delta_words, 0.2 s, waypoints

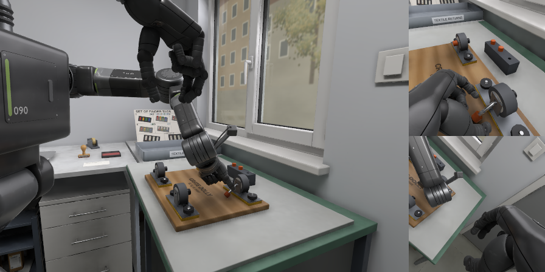R -52 -12 343, 0 100 0, 81 0 58, 37, tips 15 21 124, 24 72 125, 6 73 125, -10 40 66, -22 39 59. L 81 259 661, 58 79 19, 31 0 -95, 28, tips 16 -17 124, 15 -78 125, 7 -42 68, -10 -42 61, -22 -39 55. Base. Camera 335, 0 15 99, 100 -2 0

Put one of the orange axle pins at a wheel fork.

R right 0 close 1t500500500i500500500m500499500r500500500l500500500 L left 5 up 12 near 2 ccw 1 open 22t500517500i499483500m499500504r500502505l501500502 B500500500
